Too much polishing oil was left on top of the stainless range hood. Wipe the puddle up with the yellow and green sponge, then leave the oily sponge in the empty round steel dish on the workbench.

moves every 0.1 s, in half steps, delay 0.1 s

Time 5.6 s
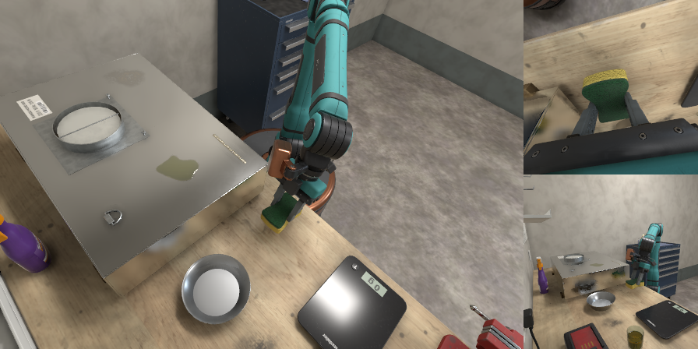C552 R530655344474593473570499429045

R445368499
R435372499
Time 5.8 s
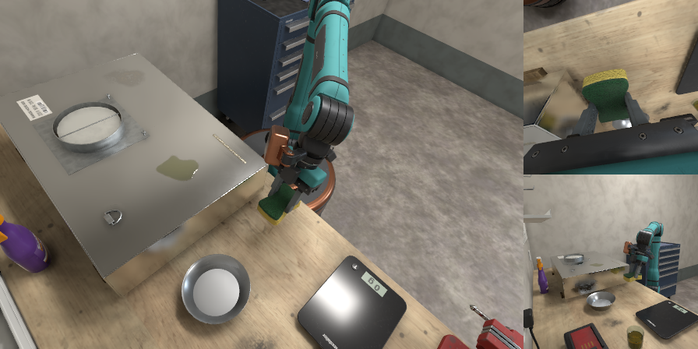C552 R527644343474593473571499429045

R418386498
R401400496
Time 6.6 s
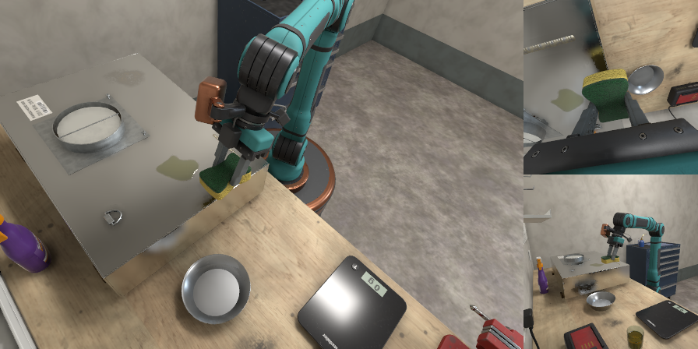C552 R492621342474593474571500429045

R456500500
R475500502
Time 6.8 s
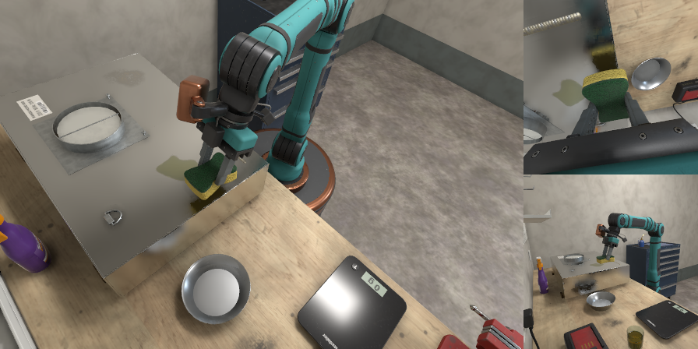C552 R486621342474593474571500429045

R488498501
hold
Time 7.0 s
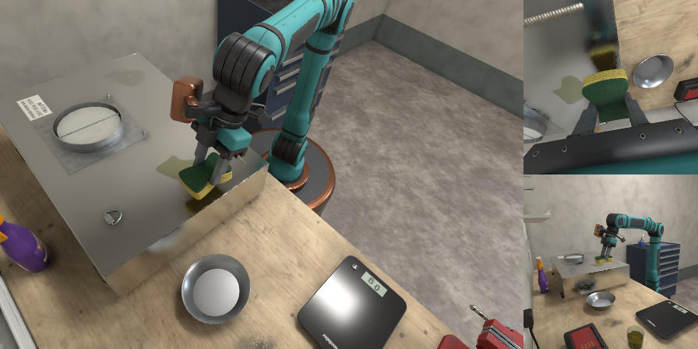C552 R484622342474593473571500429045

hold
hold
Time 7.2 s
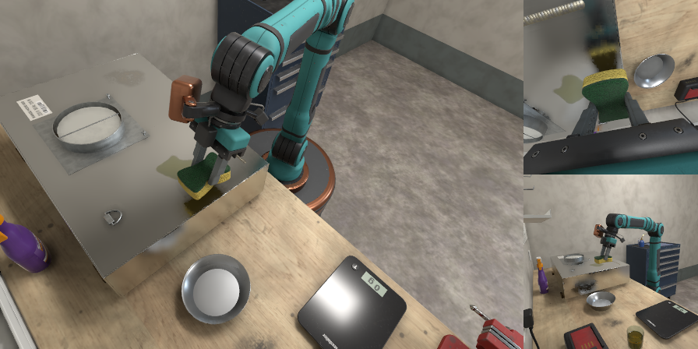C552 R484622342474593473571500429045

hold
hold
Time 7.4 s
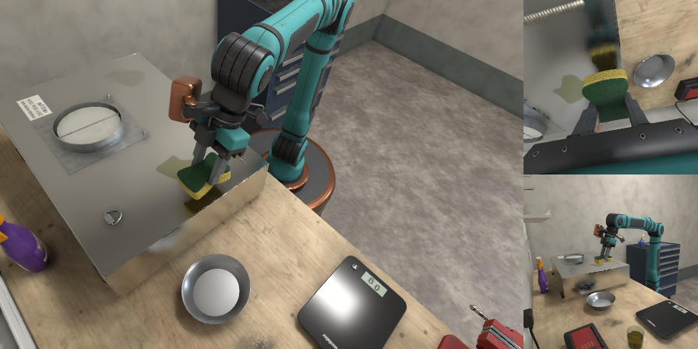C552 R484622342474593473571500429045

hold
R504496502
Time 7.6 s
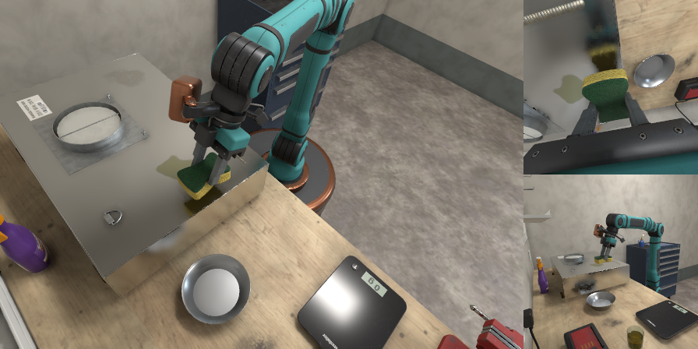C552 R484622342474593473571500429045

hold
hold
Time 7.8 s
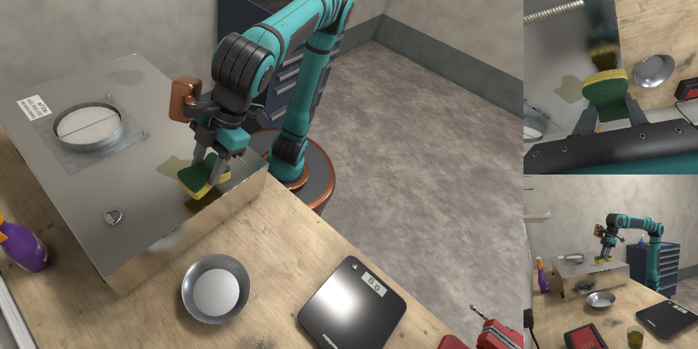C552 R484622342474593473571500429045

hold
R496514509
